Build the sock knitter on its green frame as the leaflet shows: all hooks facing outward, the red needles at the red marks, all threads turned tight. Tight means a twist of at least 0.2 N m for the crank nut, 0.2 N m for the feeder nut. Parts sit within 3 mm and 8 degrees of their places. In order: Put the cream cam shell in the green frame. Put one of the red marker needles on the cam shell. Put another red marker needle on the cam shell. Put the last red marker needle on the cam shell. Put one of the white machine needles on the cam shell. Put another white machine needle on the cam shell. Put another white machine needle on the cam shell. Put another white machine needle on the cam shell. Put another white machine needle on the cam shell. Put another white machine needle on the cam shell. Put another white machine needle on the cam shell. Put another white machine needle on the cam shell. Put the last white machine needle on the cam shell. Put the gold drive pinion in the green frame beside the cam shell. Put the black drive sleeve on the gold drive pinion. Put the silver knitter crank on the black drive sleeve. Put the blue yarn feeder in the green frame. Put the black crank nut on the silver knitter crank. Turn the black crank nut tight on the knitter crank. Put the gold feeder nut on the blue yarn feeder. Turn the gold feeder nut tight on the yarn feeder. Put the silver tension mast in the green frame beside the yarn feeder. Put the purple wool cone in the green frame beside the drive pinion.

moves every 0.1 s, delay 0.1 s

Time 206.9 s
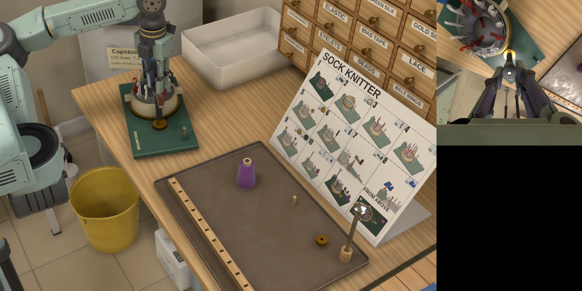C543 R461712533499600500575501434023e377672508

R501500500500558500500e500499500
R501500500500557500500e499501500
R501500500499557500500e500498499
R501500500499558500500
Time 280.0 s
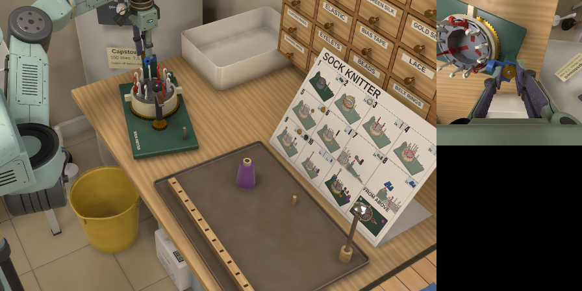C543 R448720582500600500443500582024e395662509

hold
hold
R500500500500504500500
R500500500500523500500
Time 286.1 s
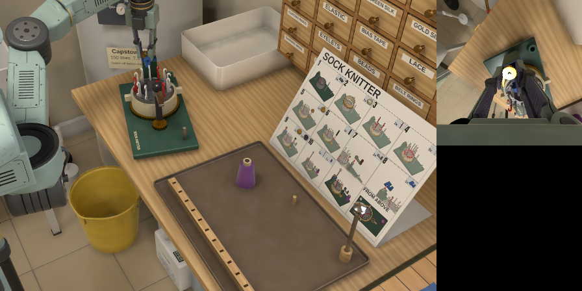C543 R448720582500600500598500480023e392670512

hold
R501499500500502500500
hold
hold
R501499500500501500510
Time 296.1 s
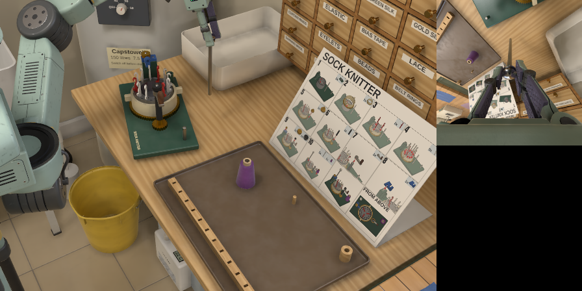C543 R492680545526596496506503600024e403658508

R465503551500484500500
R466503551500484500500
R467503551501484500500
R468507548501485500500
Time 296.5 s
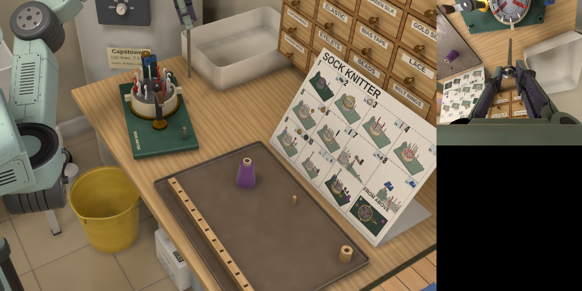C543 R477682567527596501483504598024e401659509

R472512543501487500500
R478519535501489500500
R485523524501492500500
R491522513
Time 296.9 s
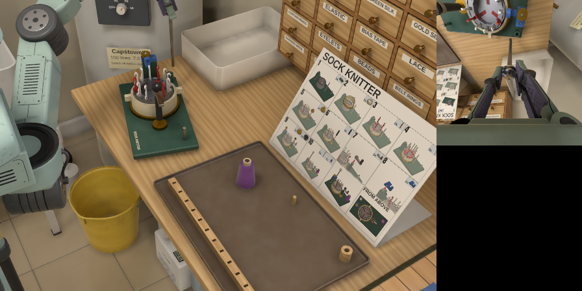C543 R466688584526596506465503594024e402663511

R496516506500499500500
R500509501
hold
hold
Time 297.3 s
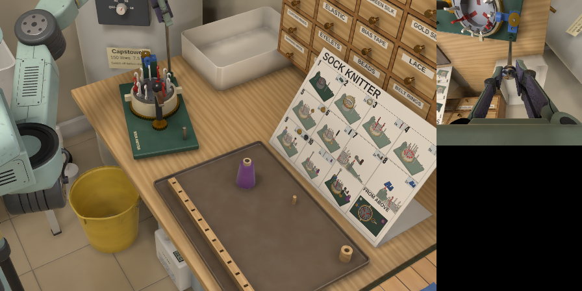C543 R464694586526596507463503593024e400665511

hold
hold
R501501500
R500503500
R500506500
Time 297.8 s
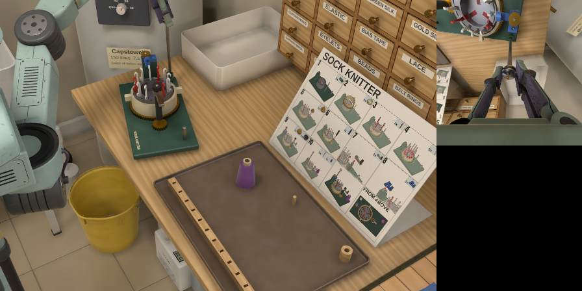C543 R464695586526596507463503593024e400666511

R500510500
R500514500
R500518500e492512503
R500515500
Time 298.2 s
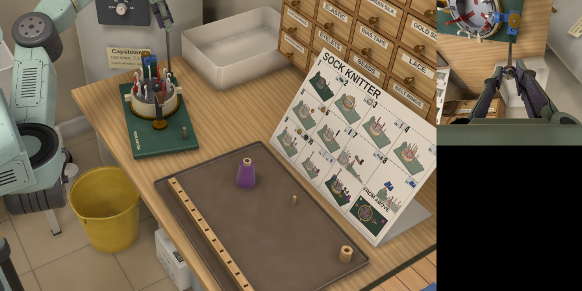C543 R464701586526596507463503593024e397669512

R500508500
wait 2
R500500500
hold
R500500500500500500515
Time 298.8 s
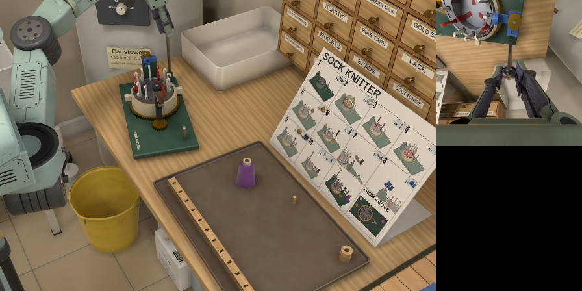C543 R464703586526596507463503593024e396670513

hold
hold
hold
hold
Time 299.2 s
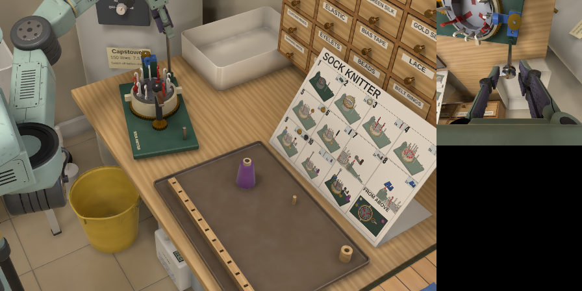C543 R464703586526596507463503593039e396670513

hold
hold
hold
hold
R500493500
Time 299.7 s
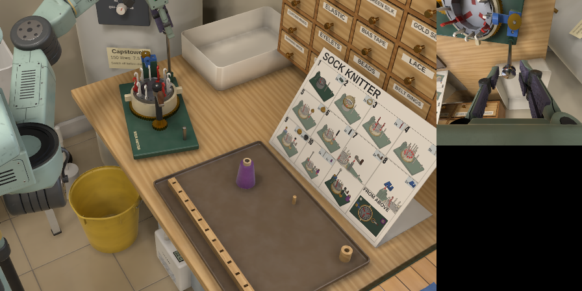C543 R464703586526596507463503593039e396670513

R501485499
R503476493500504500500
R507472486500511501500
R514477475500520502500
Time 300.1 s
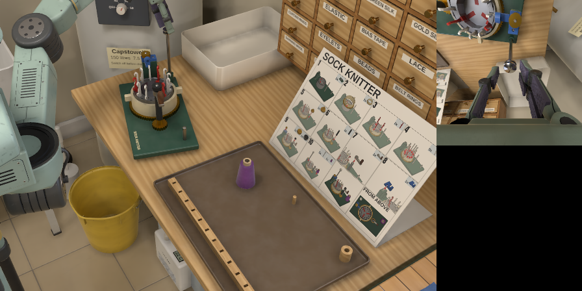C543 R465695584527596506467503594039e400666512

R521487463500529503496
R524500455500536504500
R527508449501540504500
R527512448501541504500
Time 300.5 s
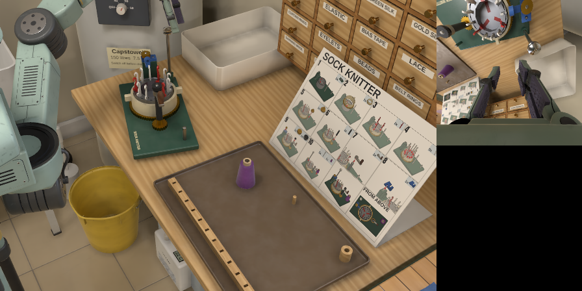C543 R474691568522597496512502599035e401665511

R527513449501541504500
R528514448501542504500
R528514447502542503500
R527514448502541502500
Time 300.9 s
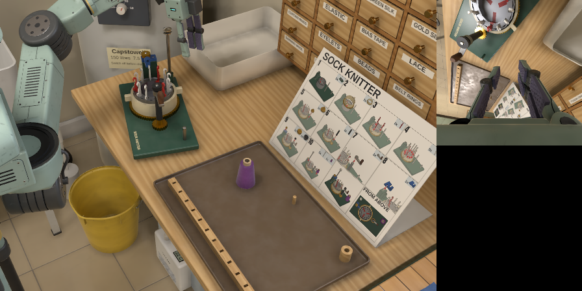C543 R486697546511599488567501574035e405667513

R527513449503541502500e520510504
R528513449503541501500
R529514449503542501500
R528513449503541500500e523493496
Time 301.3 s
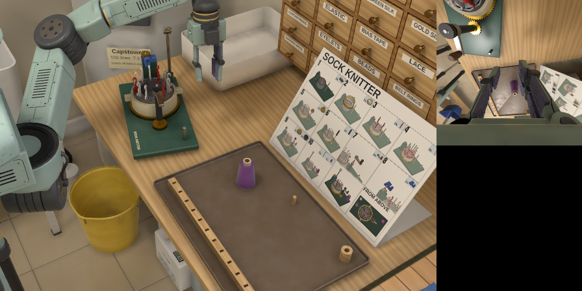C543 R498703524501599490598501522035e414671514

R528513449503541499500e523492495
R527513450503541499500e526501497
R527515450503541498500e529509499
R526517454503537498500
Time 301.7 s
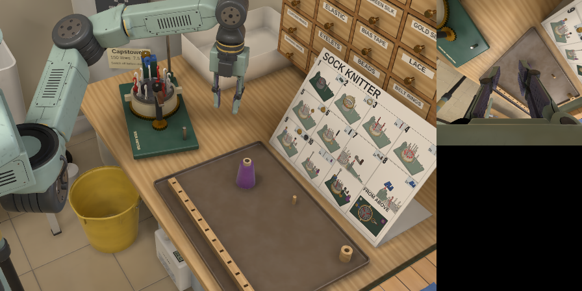C543 R510709502497600496592501461035e426670512

R524520457502534497500
R519525466501527498500
R512528478501518498500
R506524488500510498500
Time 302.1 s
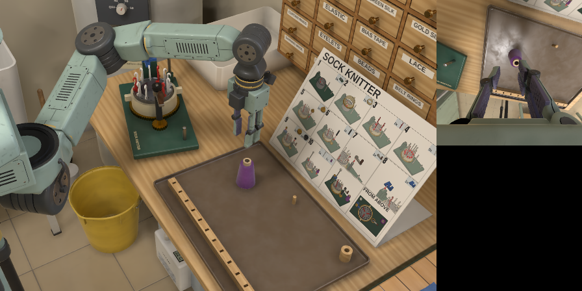C543 R519717487499600500568501427035e434674512

R503517494500505499500
R501508499
hold
hold
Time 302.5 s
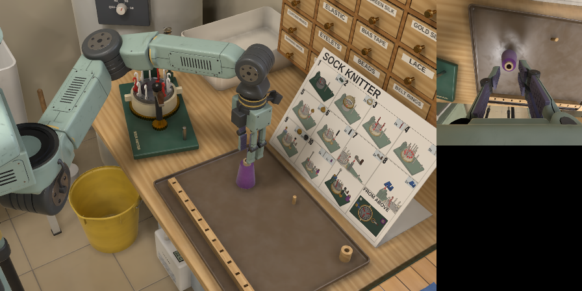C543 R521724483500600500560500420035e436677512

R500500500
R500501500
R500504500
R499508500
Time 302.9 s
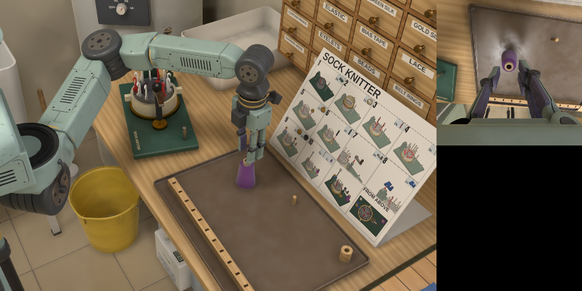C543 R520725484500600500560500420035e436678512

R499513499
R499517499
R499514500
R500508500
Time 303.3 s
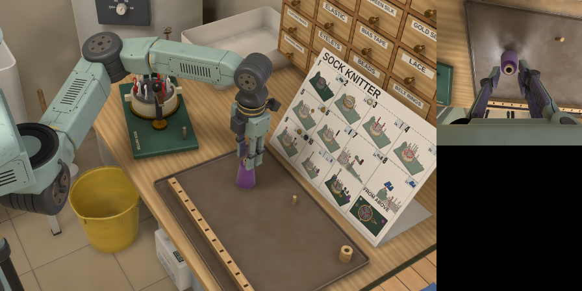C543 R520731483500600500560500420035e435681513

R500503500
hold
hold
R500500500500500500465
hold
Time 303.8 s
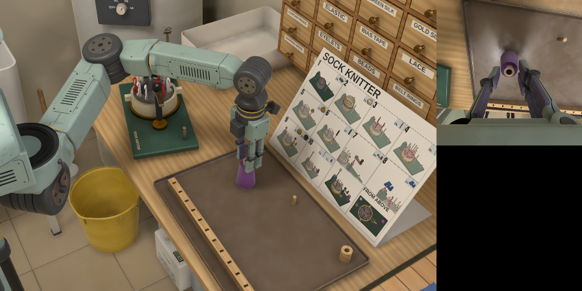C543 R520732483500600500560500420035e435681513

hold
hold
hold
hold
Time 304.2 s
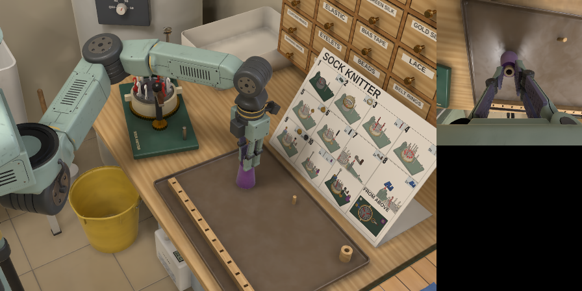C543 R520732483500600500560500420018e435681513

hold
hold
hold
hold
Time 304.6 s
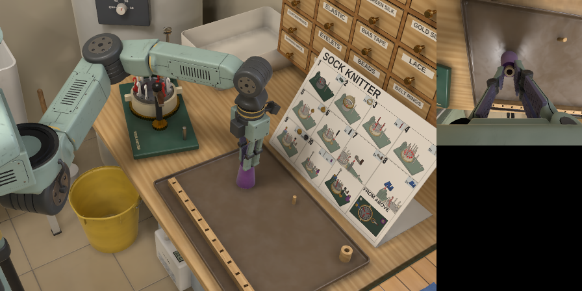C543 R520732483500600500560500420017e435681513

R500493501
R499484502
R494472505
R489464509500501500500
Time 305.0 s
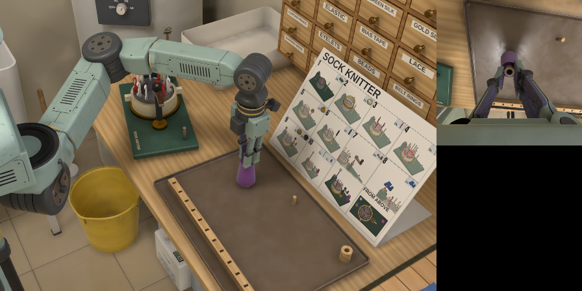C543 R520727484500600500560500420017e434678513

R481463517500502500500
R473467524500504501500
R466475530499504501500e462484502
R463483534500505500500e457486501
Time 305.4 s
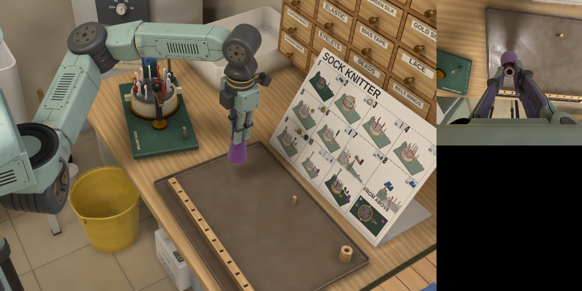C543 R510713492500600500557500418017e422671513

R460489536500505500500
R458493537500505501500
R458497537500505501500e457498498
R461500536500505501500e458493494
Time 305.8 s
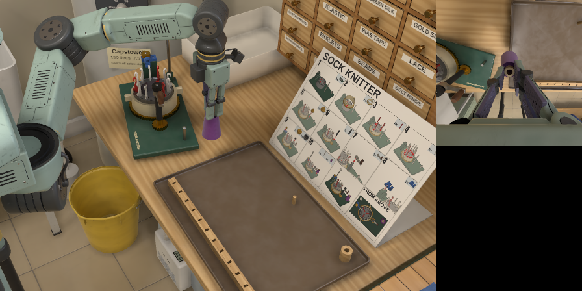C543 R493708507500600500551500414017e403670513

R468506529500504500500e467499495
R476512522500503500500
R486514513
R494512505
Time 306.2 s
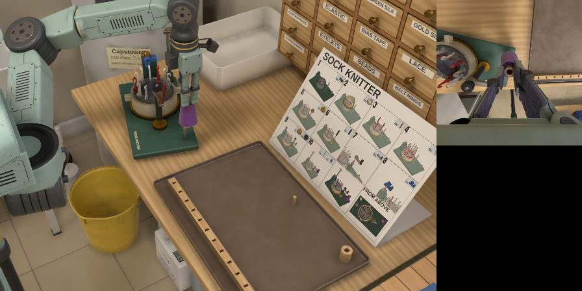C543 R480712519501600500546499411017e392672512

R499507501
hold
hold
hold
R500502500
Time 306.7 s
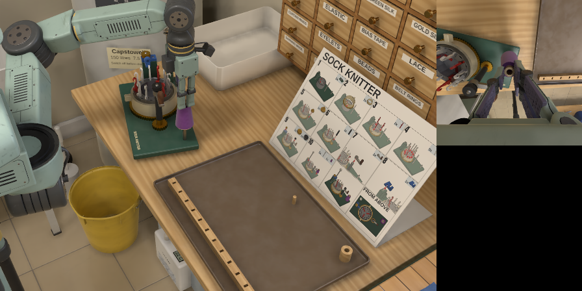C543 R479714519500600500546500411017e391673512

R500505500
R499510500501500500500
R499516500
R500523500
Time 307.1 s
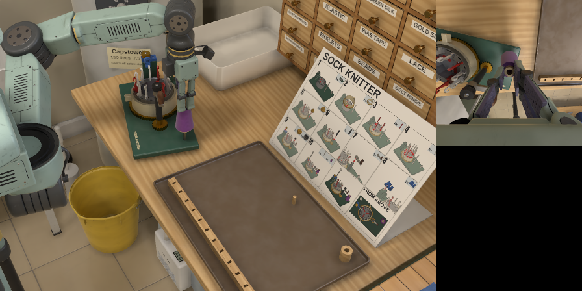C543 R479718519500600501546501411017e391675513

R500527500
R500520500
R500511500
R500505500
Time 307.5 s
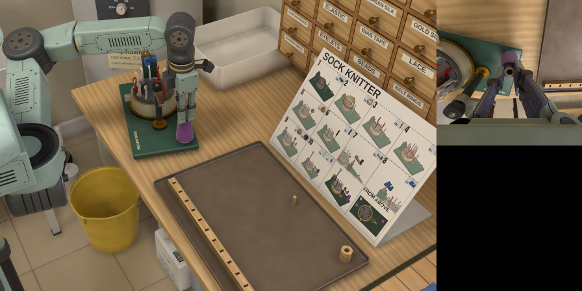C543 R479727519500600501546500411017e390679514

hold
hold
R500500500500500500515
hold
hold
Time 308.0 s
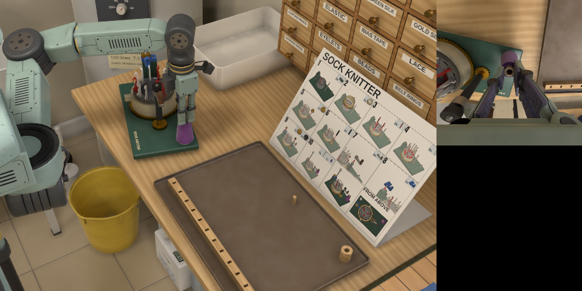C543 R479727519500600501546500411019e390679514

hold
hold
hold
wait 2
R500493500
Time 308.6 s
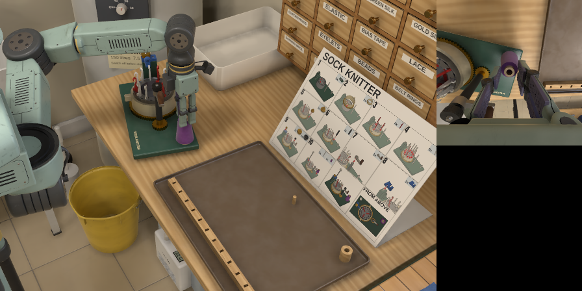C543 R479727519500600501546500411032e390679514

R500483500
R499470501
R497461502
R493454505
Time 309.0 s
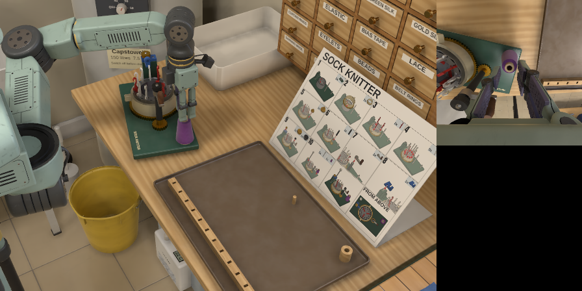C543 R479718520500600501546500411032e390673512

R489454509
R483456514
R477459519500500500527
R472463523
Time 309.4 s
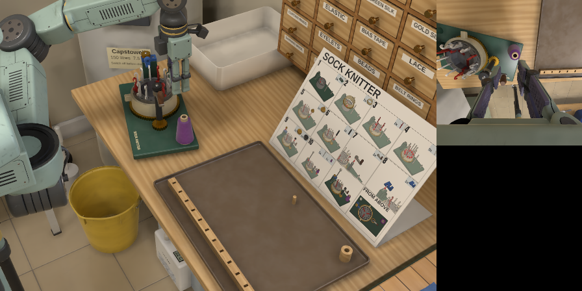C543 R473699524501600501546500411033e387665509

R468467526
R467470527500500501500
R469473525
R477481519500500501500
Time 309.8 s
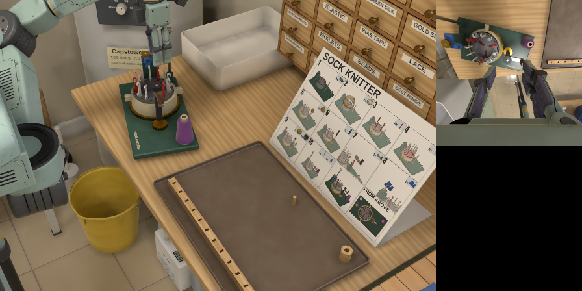C543 R460684535501600500546500411059e382661505

R485489512
R493495506
hold
hold
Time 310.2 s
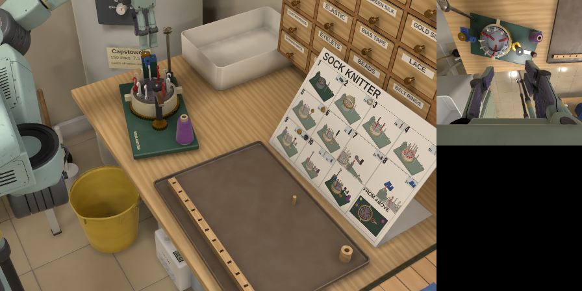C543 R454680539500600500546500411059e382660504

hold
hold
hold
hold
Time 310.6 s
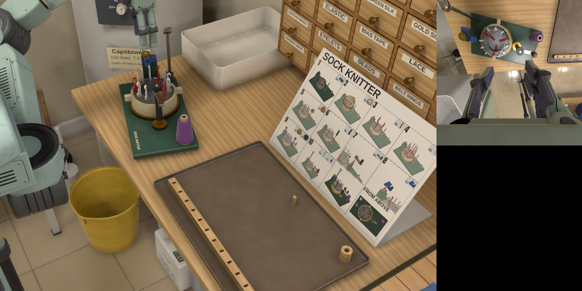C543 R454680539500600500546500411060e382660504

hold
hold
hold
hold
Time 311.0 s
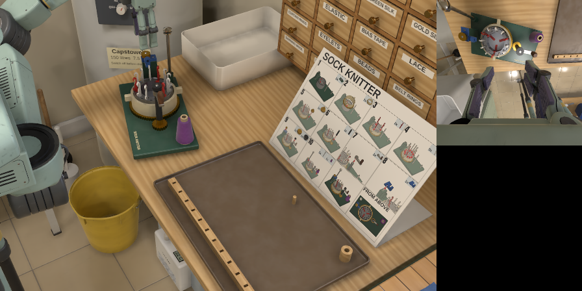C543 R454680539500600500546500411060e382660504

done
